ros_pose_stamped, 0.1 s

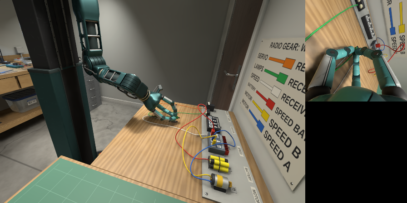R 487 -84 36, 86 -4 -50, 23 -86 46, 5, tips 0 -14 152, 5 3 149, -12 7 152. Base. Camera 457 -636 353, -12 90 -42, 99 15 5
pose: {position: {x: 0.4865, y: -0.0844, z: 0.0357}, orientation: {x: 0.839, y: 0.219, z: 0.476, w: 0.147}}
gripper: {position: 0.0054}
thumb: {thumb_x: 0.0000, thumb_y: -0.0143, thumb_z: 0.1522}
index: {index_x: 0.0045, index_y: 0.0026, index_z: 0.1487}
middle: {middle_x: -0.0116, middle_y: 0.0067, middle_z: 0.1520}
base: {forward: 0.0000, left: 0.0000, turn_left: 0.000}

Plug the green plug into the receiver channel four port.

pose: {position: {x: 0.4955, y: -0.0873, z: 0.0601}, orientation: {x: 0.796, y: 0.321, z: 0.470, w: 0.207}}
gripper: {position: 0.0000}
thumb: {thumb_x: 0.0000, thumb_y: -0.0088, thumb_z: 0.1496}
index: {index_x: 0.0039, index_y: 0.0027, index_z: 0.1484}
middle: {middle_x: -0.0045, middle_y: 0.0022, middle_z: 0.1479}
